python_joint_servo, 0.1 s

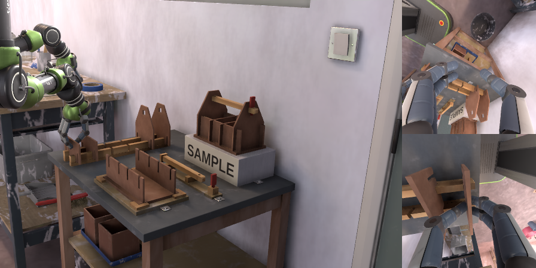R joints -47 -13 103 -19 -63 -126, 316 29 70, -15 14 -98, -99 -4 14, 0, tips 0 -10 145, 12 8 147, -12 7 147. L joints 11 -18 124 -4 -65 -158, 419 271 183, 9 -15 -98, 88 48 0, 40, tips 0 29 145, 12 -28 147, -12 -28 147. Torso joints 791. Base. Camera -183 -1322 553, 58 75 -30, 80 -60 3
right.servo_j([-0.826, -0.232, 1.796, -0.339, -1.095, -2.205])
right.gripper.move(0.000)
right.move_thumb(0.000, -0.010, 0.145)
right.move_index(0.012, 0.008, 0.147)
right.move_middle(-0.012, 0.007, 0.147)
left.servo_j([0.193, -0.309, 2.162, -0.073, -1.137, -2.766])
left.gripper.move(0.040)
left.move_thumb(0.000, 0.029, 0.145)
left.move_index(0.012, -0.028, 0.147)
left.move_middle(-0.012, -0.028, 0.147)
torso.move(0.791)
base.move(0.000, 0.000, 0.000)

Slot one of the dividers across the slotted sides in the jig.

right.servo_j([-0.828, -0.237, 1.853, -0.332, -1.145, -2.222])
right.move_thumb(0.000, 0.017, 0.127)
right.move_index(0.012, -0.014, 0.134)
right.move_middle(-0.012, -0.014, 0.134)
left.move_middle(-0.012, -0.027, 0.147)
